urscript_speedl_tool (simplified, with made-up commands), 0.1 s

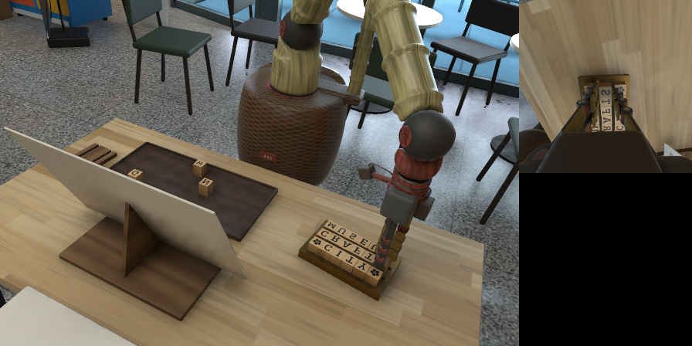R 295 602 575, 0 100 0, -58 0 -81, 25. Base. Camera 668, 4 59 81, 100 -7 0

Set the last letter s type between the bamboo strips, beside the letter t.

speedl(in_tool([0.000, 0.000, 0.000, 0.00, 0.00, 0.00]), a=5)
rq_move(255)
set_base([0.000, 0.000, 0.00])
